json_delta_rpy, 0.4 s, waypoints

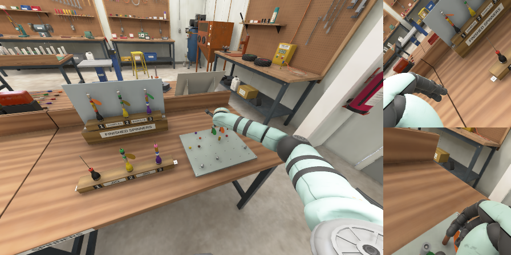R 670 -403 66, 40 15 -91, 34 -94 0, 14, tips 14 21 90, 15 58 92, 5 37 62. L 308 401 318, 0 0 -100, -100 0 0, 81, tips 13 10 103, 18 -89 104, 3 -90 105. Base. Head -20 32. Camera 153 -30 550, 72 -29 -63, -34 -94 5

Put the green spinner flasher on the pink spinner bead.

{"right": {"position": {"x": 17.6, "y": 6.2, "z": -22.0}, "grip": 0.18, "thumb": {"thumb_x": -0.1, "thumb_y": 0.0, "thumb_z": 0.0}, "index": {"index_x": 0.0, "index_y": 0.1, "index_z": 0.0}, "middle": {"middle_x": 0.0, "middle_y": 0.0, "middle_z": -0.4}}, "left": {"position": {"x": 0.0, "y": 0.1, "z": 0.0}}, "base": {"forward": -0.1, "left": 0.0, "turn_left": 0.0}}
